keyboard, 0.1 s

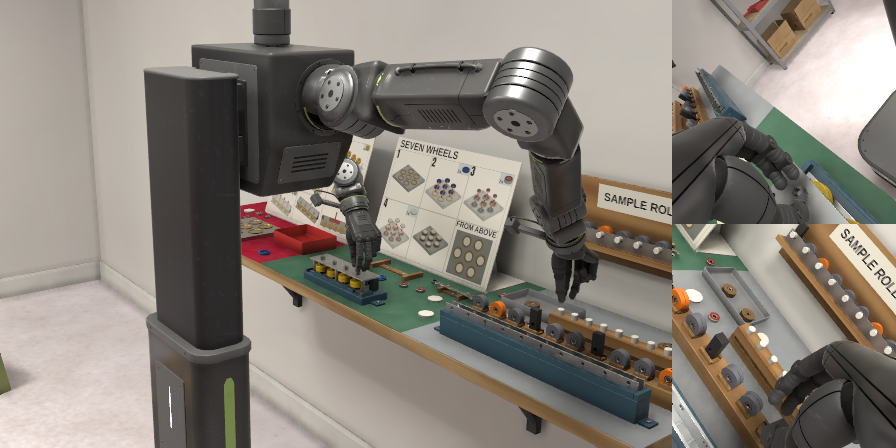R 396 489 1331, 0 100 0, 60 0 80, 16, tips 12 25 104, 20 54 105, 5 54 106, -8 33 55, -18 33 50. L 51 564 1712, -2 100 3, -40 -3 91, 18, tips 13 -24 104, 20 -55 105, 6 -55 105, -9 -34 55, -18 -33 49. Base. Camera 640, 0 27 96, 100 -1 0

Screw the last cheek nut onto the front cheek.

L> f1 s1 q9
